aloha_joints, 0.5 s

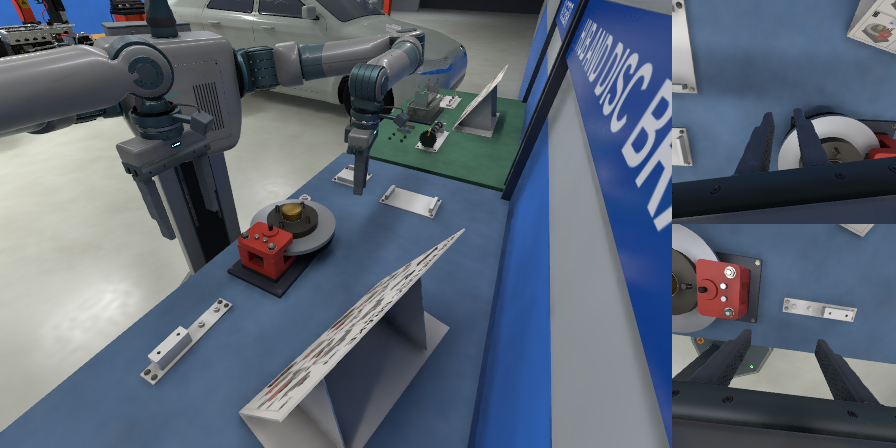R joints 101 38 -84 124 -75 96 64, 473 -142 249, 0 0 -100, 39 -92 0, 90. L joints 104 55 -100 123 -83 86 -78, 500 272 179, 0 -1 -100, 56 -83 0, 29. Torso joints 679. Base. Camera 1006 -225 607, -61 50 -62, 62 78 2
[1.813, 0.958, -1.747, 2.151, -1.444, 1.509, -1.369, 0.22, 1.770, 0.655, -1.468, 2.158, -1.315, 1.669, 1.122, 0.71, 0.679, 0.000, 0.000, 0.000]

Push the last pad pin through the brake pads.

done
